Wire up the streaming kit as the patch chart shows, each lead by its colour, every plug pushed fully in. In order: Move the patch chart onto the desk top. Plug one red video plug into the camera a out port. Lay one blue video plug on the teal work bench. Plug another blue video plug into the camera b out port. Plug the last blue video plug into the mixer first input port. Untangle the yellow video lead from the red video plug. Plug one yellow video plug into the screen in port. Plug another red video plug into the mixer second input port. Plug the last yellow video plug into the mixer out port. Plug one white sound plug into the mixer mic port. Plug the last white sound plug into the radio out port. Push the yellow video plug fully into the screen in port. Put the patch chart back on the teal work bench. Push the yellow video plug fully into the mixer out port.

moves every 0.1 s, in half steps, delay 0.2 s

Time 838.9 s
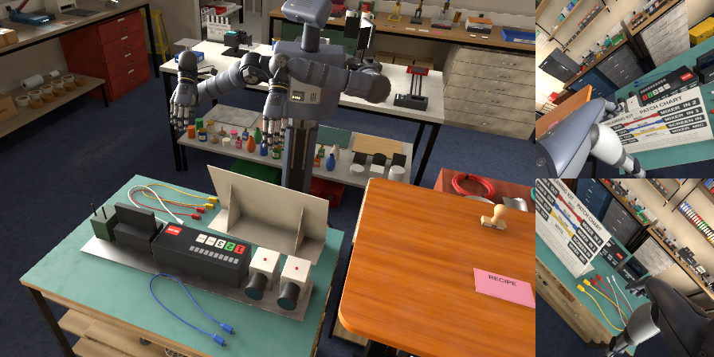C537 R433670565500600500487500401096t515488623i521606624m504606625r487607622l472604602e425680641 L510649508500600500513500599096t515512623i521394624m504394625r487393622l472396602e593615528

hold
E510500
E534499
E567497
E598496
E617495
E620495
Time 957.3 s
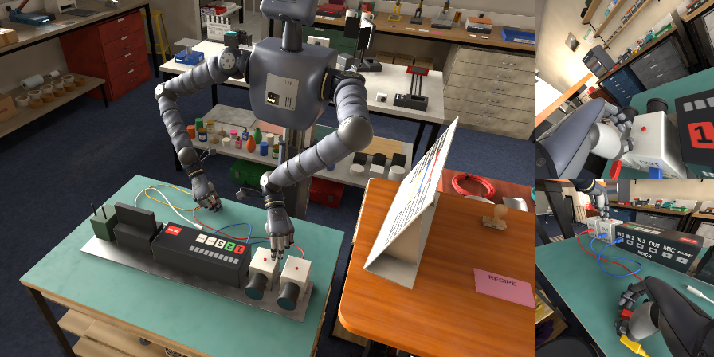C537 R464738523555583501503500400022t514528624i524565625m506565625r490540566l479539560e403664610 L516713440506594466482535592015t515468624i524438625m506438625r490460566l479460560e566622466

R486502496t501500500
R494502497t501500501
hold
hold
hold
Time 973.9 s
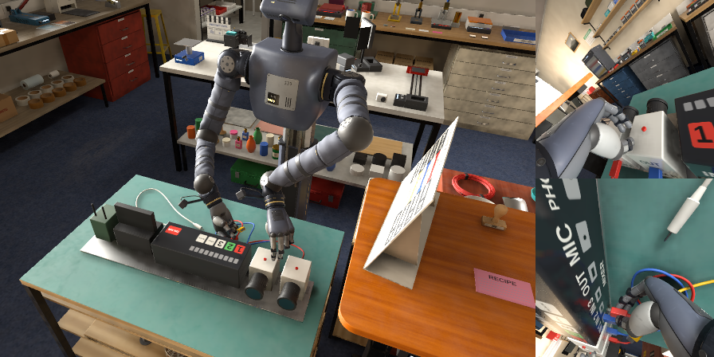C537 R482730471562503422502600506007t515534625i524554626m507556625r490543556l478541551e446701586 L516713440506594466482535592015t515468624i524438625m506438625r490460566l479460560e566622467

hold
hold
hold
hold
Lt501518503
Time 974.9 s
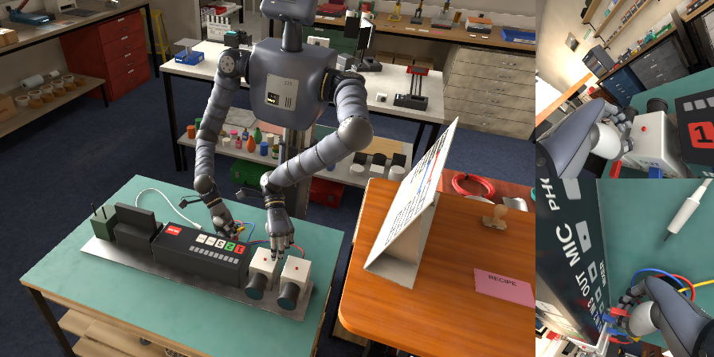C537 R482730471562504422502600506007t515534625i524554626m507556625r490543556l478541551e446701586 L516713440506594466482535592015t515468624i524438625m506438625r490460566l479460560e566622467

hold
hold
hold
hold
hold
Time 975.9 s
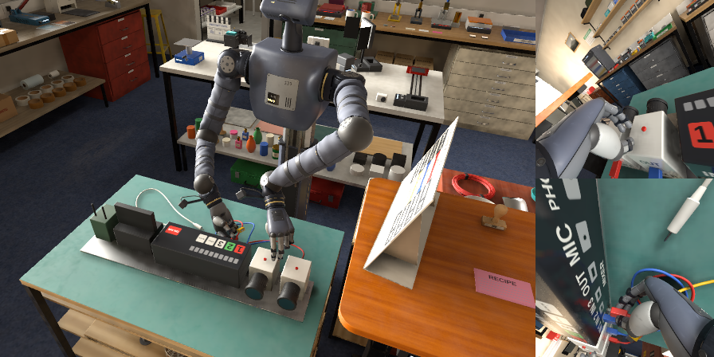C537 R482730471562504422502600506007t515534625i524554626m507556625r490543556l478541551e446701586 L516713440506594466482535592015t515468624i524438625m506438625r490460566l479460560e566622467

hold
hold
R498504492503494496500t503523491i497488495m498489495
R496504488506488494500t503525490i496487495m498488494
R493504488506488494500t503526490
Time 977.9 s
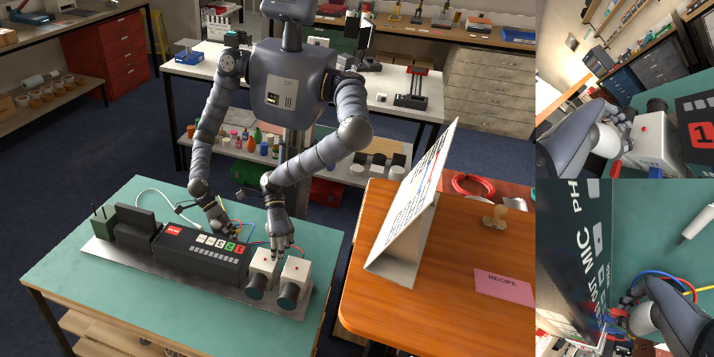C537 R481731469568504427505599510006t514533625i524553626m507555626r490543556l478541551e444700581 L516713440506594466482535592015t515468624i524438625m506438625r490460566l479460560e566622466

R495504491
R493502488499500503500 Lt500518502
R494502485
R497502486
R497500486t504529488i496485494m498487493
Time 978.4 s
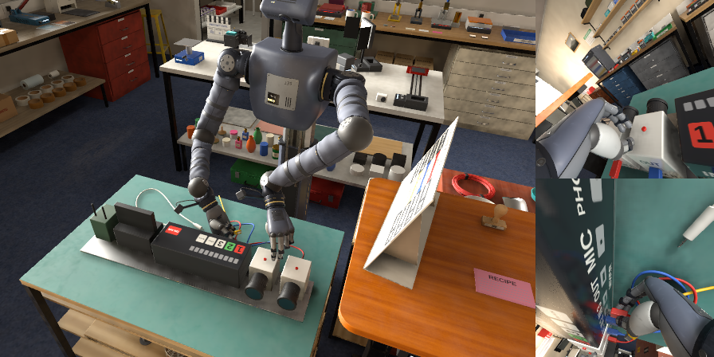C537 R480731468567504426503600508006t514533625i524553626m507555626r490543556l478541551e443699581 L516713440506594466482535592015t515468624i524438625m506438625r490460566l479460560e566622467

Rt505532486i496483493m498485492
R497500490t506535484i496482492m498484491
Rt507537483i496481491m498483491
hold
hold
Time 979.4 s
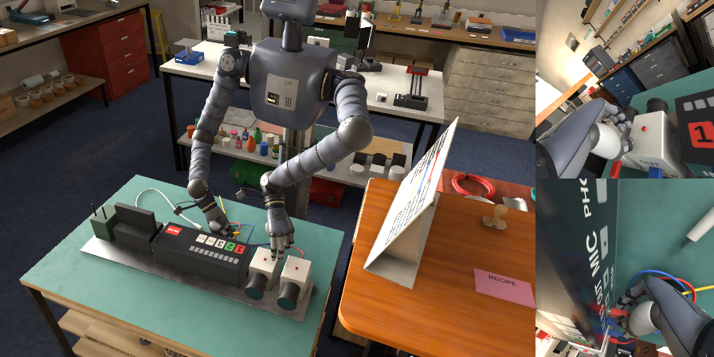C537 R480731467567505426505599511005t513533625i526552626m510555625r490543556l478541551e443699580 L517713440506594466482535592015t515468624i524438625m506438625r490460566l479460560e566622467

R492492472
R491492471
R492490468
R492490468
R493488465
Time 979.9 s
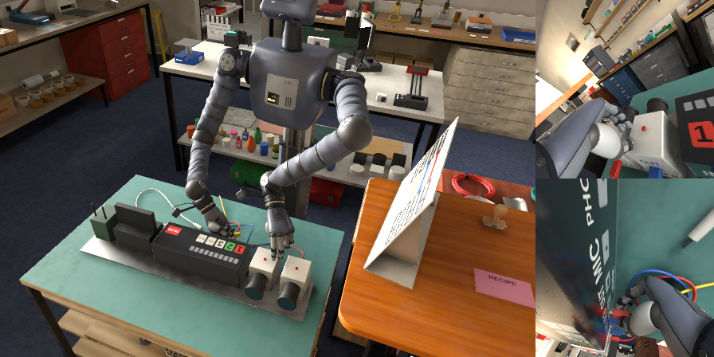C537 R479731466567505426508599514004t509535624i526551625m510556626r490543556l478541551e443698578 L517713440506594465482535592014t515467624i524438625m506438625r490460566l479460560e566623467

R494488463
R494488463
R494488460 Lt499520503
R501504493500500500500 L500506491502500499500
hold
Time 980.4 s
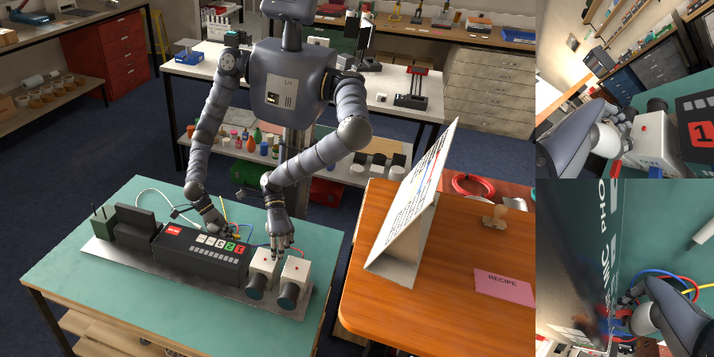C537 R478732465567505426509599515001t504538622i526551625m510558627r490543556l478541551e443698576 L517713440506594465482535592014t515467624i524438625m506438625r490460566l479460560e566623467

L500510496t499517501
Rt514532486i493483493m494479489
Lt500513500
Lt500512501
Rt515533485i494481491m495478488 Lt500511501
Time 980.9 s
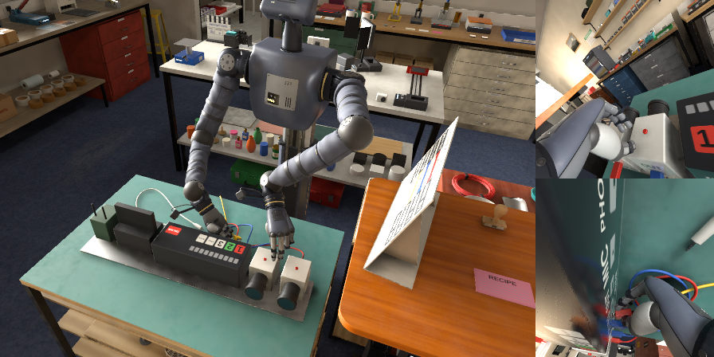C537 R478732466567506426508598516001t504539622i525551626m510558627r490543556l478541551e443698577 L517712439506594465482535592020t514473625i524438625m506438625r490460566l479460560e567622466

Lt500509501
R503500494503504496500
R503496494511506492500 L500512500500500500500t501508501
R505494493518508491500 Lt501507501
R505490493519510490500 Lt501506502
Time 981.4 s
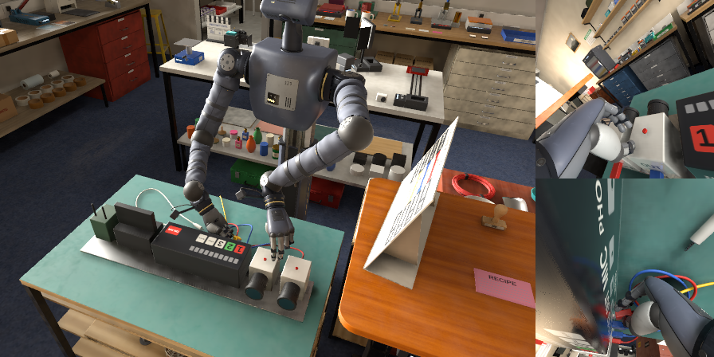C537 R478732466566507426510598518000t503539622i526549625m509558628r490543556l478541551e443698577 L516712439506594466482535592020t514473625i524438625m506438625r490460566l479460560e567622467

R506488494519510490500 Lt502505502
R505488493518508488500
R504490491515506490500 Lt502505501
R502492487 Lt502505501
R500492484m495476488 Lt502504501
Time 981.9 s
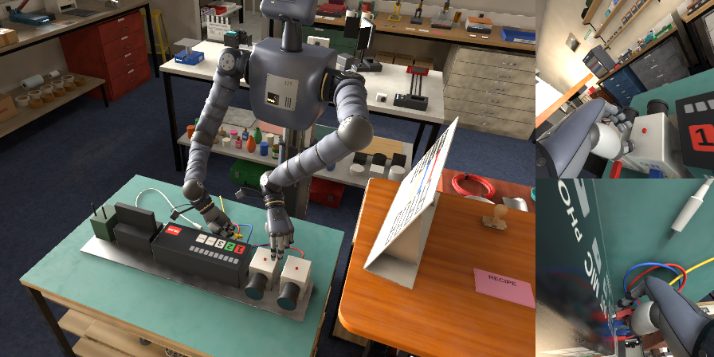C537 R479731466562516423521591536000t502540622i526549625m510559628r490543556l478541551e443697573 L516712439506594465482535592018t514471625i524438625m506438625r490460566l479460560e566622467

R499492480
R498490479 Lt503504500
R498490476t518530487m496474486 Lt503503500
R499490473m496472485
R499488469497502499500t518530487i493485493m497474486
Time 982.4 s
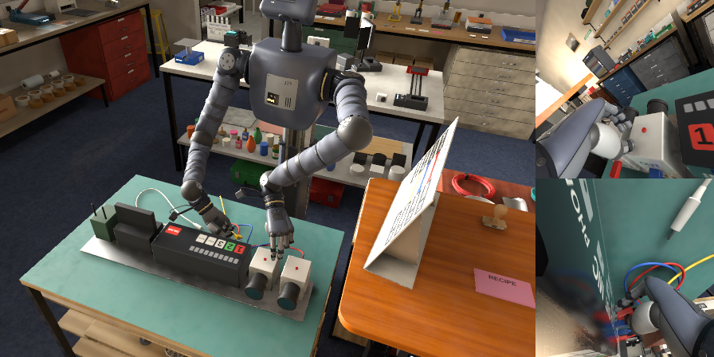C537 R478731465562517423522590538000t501542621i526548625m508561629r490543556l478541551e443696572 L516712440506594465482535592017t514470625i524438625m506438625r490460566l479460560e566622467

R500502496500500500500 L500504496t502503501
L499504494
hold
Rt518528487i498492496m497471484 Lt502502501
hold
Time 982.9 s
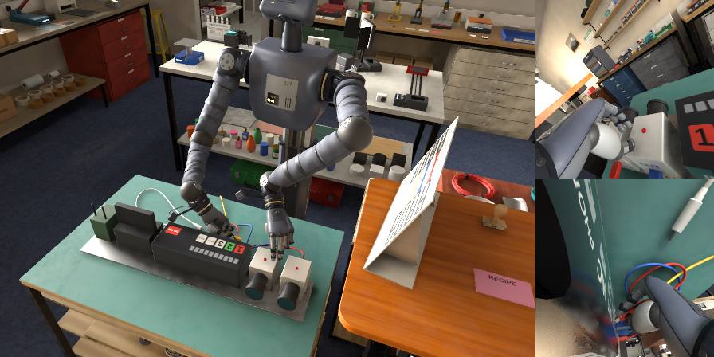C537 R478732465562518424522590539000t499544621i521543623m507562630r490543556l478541551e443696571 L516712439506594466482535592017t515470624i524438625m506438625r490460566l479460560e566622466

hold
Lt501502500
hold
R499500498 Lt500501500
R501500497t517526488i498493497m495470483
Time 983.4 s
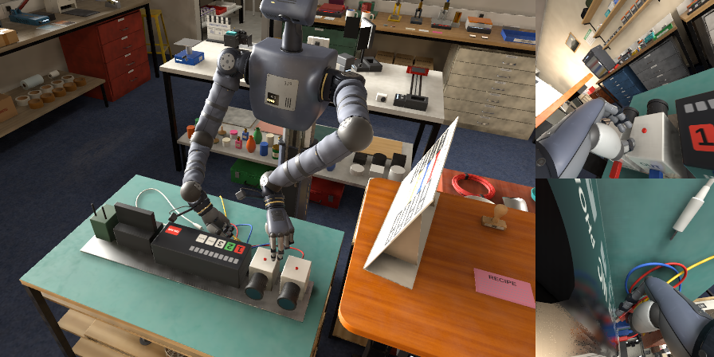C537 R478732465562518424522590539000t500546620i522543623m509562630r490543556l478541551e443696571 L516712439506594466482535592017t516470625i524438625m506438625r490460566l479460560e566622467

hold
hold
hold
Lt500501501
hold
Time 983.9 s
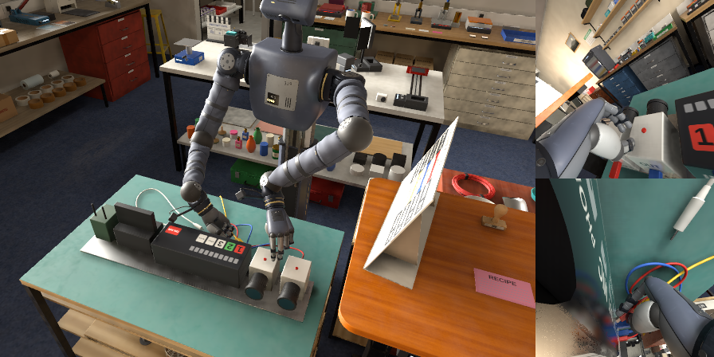C537 R478732464562518424522590539000t499546620i521543623m508562630r490543556l478541551e443696571 L516712439506594466482535592016t516469624i524438625m506438625r490460566l479460560e566622467

R500500500498500501500
R503498505488496507500i499494497m496469482
R507498512476492511500
R509500518473490512500t517522491i500498499m496471483
R509500518473490512500t516516494i501502501m496473485 Lt499502500
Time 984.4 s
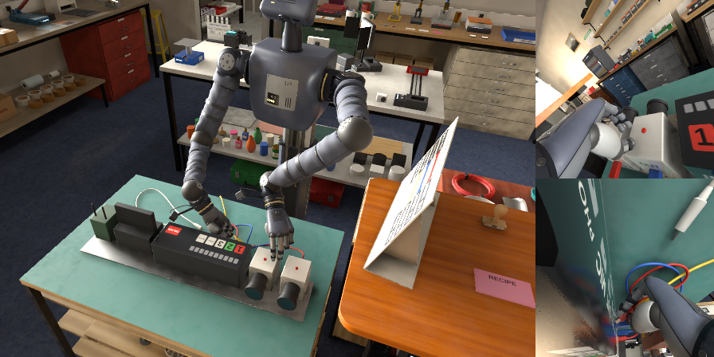C537 R479731465563515424518593533000t499546620i521542623m508562630r490543556l478541551e443697572 L516712439506594466482535592016t516468625i524438625m506438625r490460566l479460560e566622467

R508500514473490512500i501503501
R506500511476492511500t515517494
R504500507t512519493i500499500m497474486
hold
R500500500500500500500
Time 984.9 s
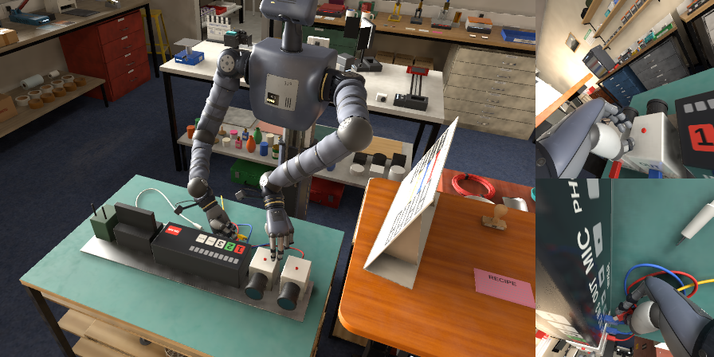C537 R481731469568504427506599511000t502543621i523545624m507561630r490543556l478541551e444699581 L516712439506594466482535592016t515468624i524438625m506438625r490460566l479460560e566622467

hold
Rt509520492m498475486 Lt499502500
hold
R500500500
R501498502
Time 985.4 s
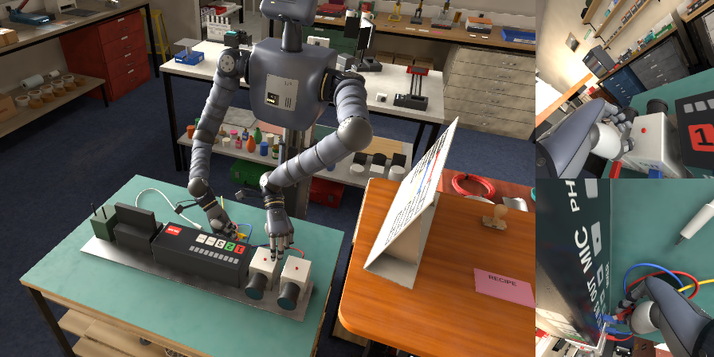C537 R481731470568504427505599511000t503542622i524547625m506562630r490543556l478541551e444700582 L516712439506594466482535592016t515469624i524438625m506438625r490460566l479460560e566622467

Rt506521492i500499500m501476487
hold
Rt504521492 Lt498502501
hold
Rt504521491i500502501m497475487
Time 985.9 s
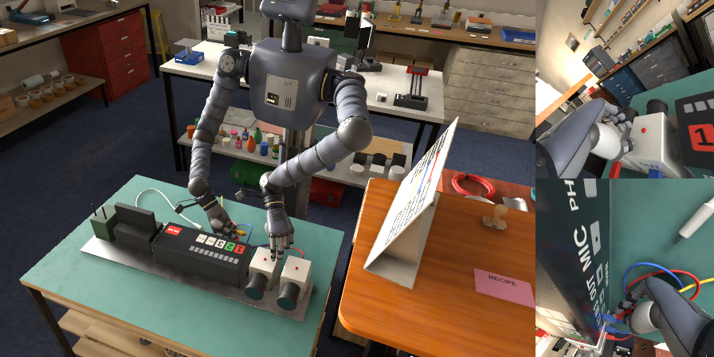C537 R481730470568504427505599511000t504542622i524545624m507562629r490543556l478541551e444700582 L516712439506594466482535592016t515469624i524438625m506438625r490460566l479460560e566622467

hold
hold
hold
Rt506518493i501500500
hold
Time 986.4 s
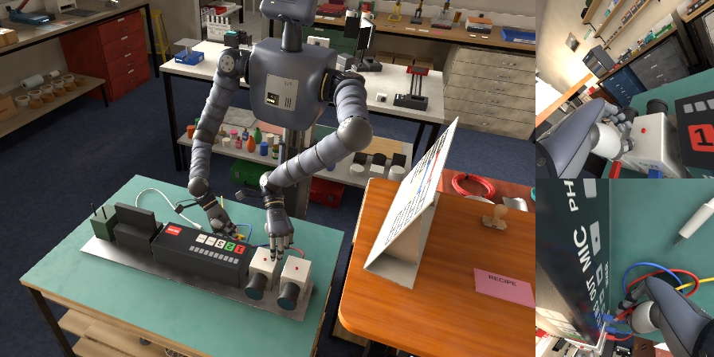C537 R481730470568504427505599511000t500544621i523545624m510561629r490543556l478541551e444700582 L516712439506594466482535592016t515468624i524438625m506438625r490460566l479460560e566622467

hold
Ri500502501m495476487
Lt499503500
hold
Rt514513498i497493497m497479490
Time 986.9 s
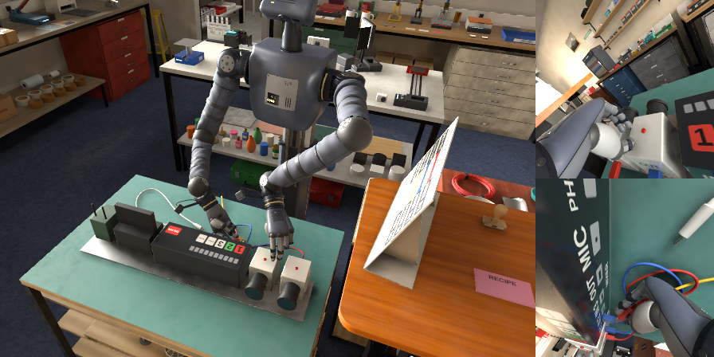C537 R481730470568504427505599511000t498544620i524545624m509560629r490543556l478541551e444700582 L516712439506594466482535592016t515468624i524438625m506438625r490460566l479460560e566622467

Rt515509499i498494498m498481491
hold
Rt508514496i501501500
Rt512519493i499497498m499480490
Rt512523491i498496498m498479489
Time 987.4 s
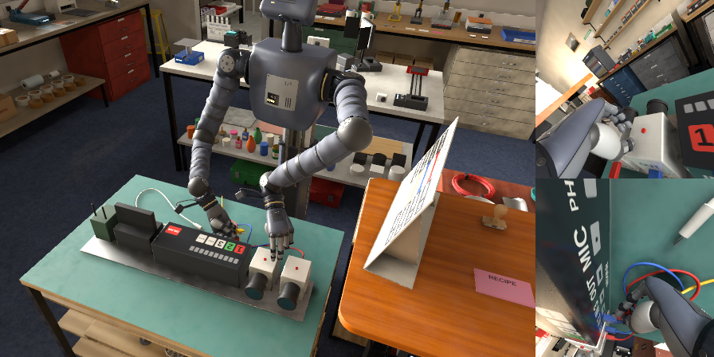C537 R481730470568504427505599511000t505540623i522542622m507561629r490543556l478541551e444700582 L516712439506594466482535592016t515469624i524438625m506438625r490460566l479460560e566622467

Rt512524491i498495498m498478489
hold
Lt499502501
R500500500502500499500t507517493i499498499m505480490
R499500498510508493500t505512496i500499500m507482492
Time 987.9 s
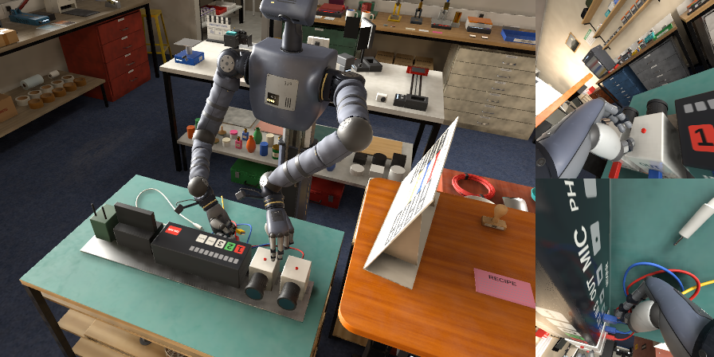C537 R481730470568504427505599511000t510543623i521541622m500561630r490543556l478541550e444700582 L516712439506594466482535592016t515469624i524438625m506438625r490460566l479460560e566622467

R497502495519516485500t505512495
R497502495525518482500m499480491
R497500495526520481500t505514495
R495500496527520483500t506518493i499498499m496478490
R494500494525518484500t505515494i499499499m497479490
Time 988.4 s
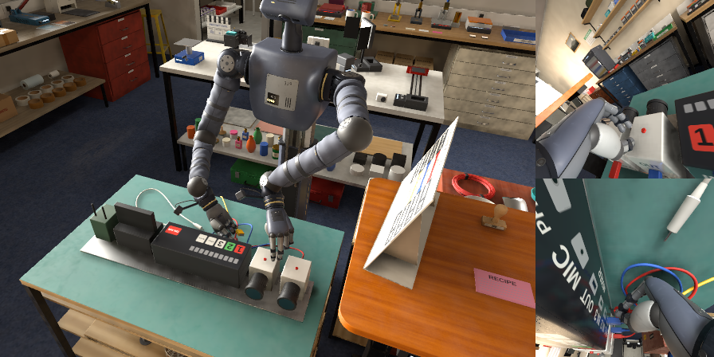C537 R480731469560508421518595524000t511542623i522541622m509562630r490543556l478541550e445700581 L516712439506594466482535592016t515468624i524438625m506438625r490460566l479460560e566622467

R495500491519514485500t505514495 Lt498503501
R497500490513510491500m498479491
R497500495507506496500t506516494m496479490
Rt506519492i499497499m495477489
Rt507522491i498496499m495475488
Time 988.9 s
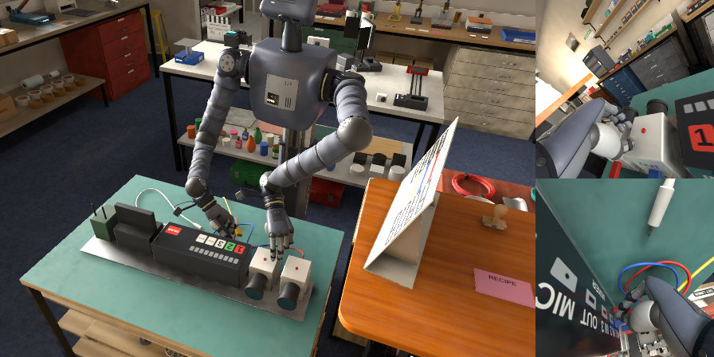C537 R478731467550517415534586537000t511543623i522541622m510563630r490543556l478541550e447700578 L516712439506594466482535592016t515468625i524438625m506438625r490460566l479460560e566622467

hold
Rt506517493i499497498m497478489
Rt506514495i500499499m499479490
R502500499
Rt506514495 Lt499503500
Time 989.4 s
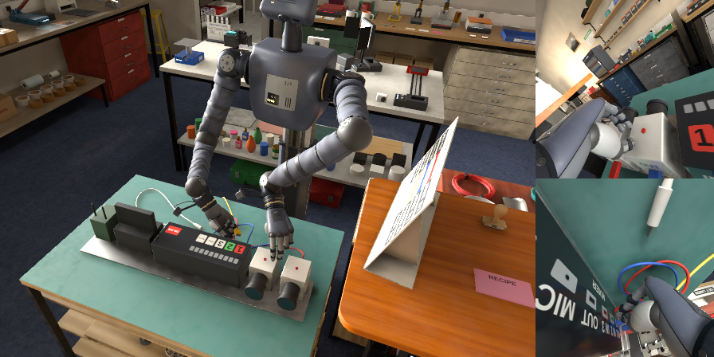C537 R478731467550517415534586537000t510543623i521540622m505562630r490543556l478541550e447700578 L516712439506594466482535592016t515468625i524438625m506438625r490460566l479460560e566622467

hold
hold
hold
hold
Lt498503500
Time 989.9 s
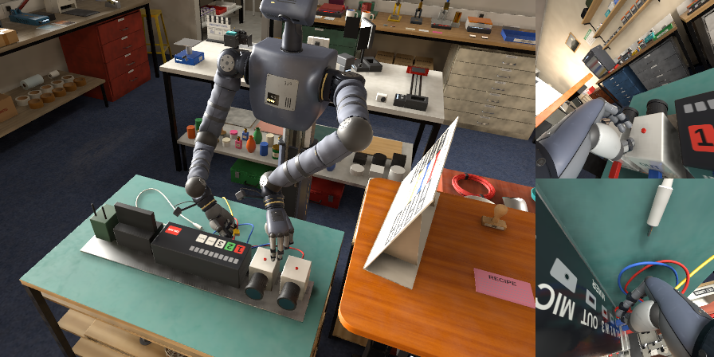C537 R478731467550517415534586537000t510543623i521542622m506562630r490543556l478541550e447700578 L516712439506594466482535592016t515469624i524438625m506438625r490460566l479460560e566622467

hold
hold
hold
hold
hold
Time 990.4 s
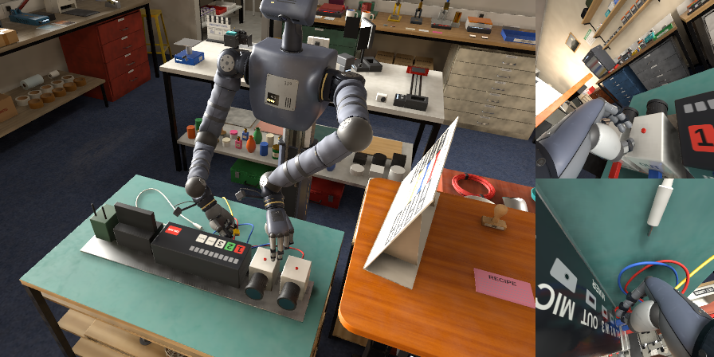C537 R478731467550517415534586537000t511543623i521542622m506562630r490543556l478541550e447700578 L516712439506594466482535592016t515469624i524438625m506438625r490460566l479460560e566622467

Lt499503501
hold
hold
hold
hold
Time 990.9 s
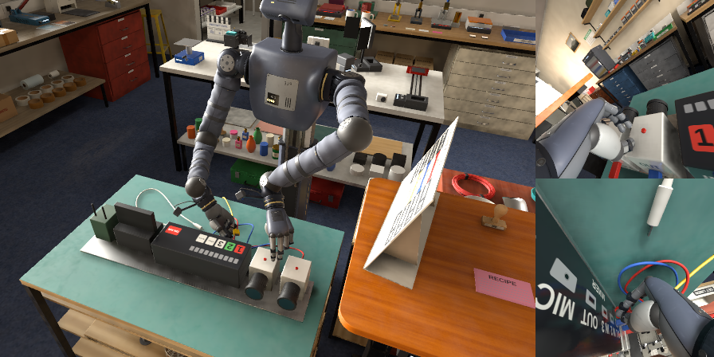C537 R478731467550517415534586537000t511543623i521542622m506562630r490543556l478541550e447700578 L516712439506594465482535592016t515469624i524438625m506438625r490460566l479460560e566622467

Lt499503501
hold
hold
hold
Lt499503501
